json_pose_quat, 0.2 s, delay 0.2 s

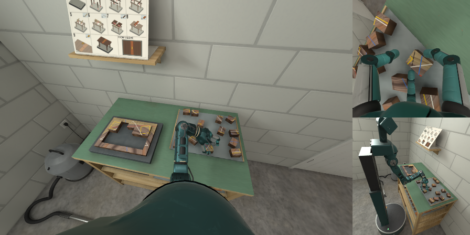R 487 -127 62, -3 -56 -83, -21 81 -54, 62, tips 0 -39 153, 34 20 153, -34 20 153. Base. Camera 106 16 731, 64 13 -76, 20 -98 0
{"arm": {"position": [0.487, -0.127, 0.062], "rotation": [0.044, 0.100, -0.951, 0.288], "gripper": 0.062, "thumb": [0.000, -0.039, 0.153], "index": [0.034, 0.020, 0.153], "middle": [-0.034, 0.020, 0.153]}, "base": [0.000, 0.000, 0.000]}

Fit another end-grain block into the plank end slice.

{"arm": {"position": [0.488, -0.127, 0.050], "index": [0.034, 0.019, 0.153]}}
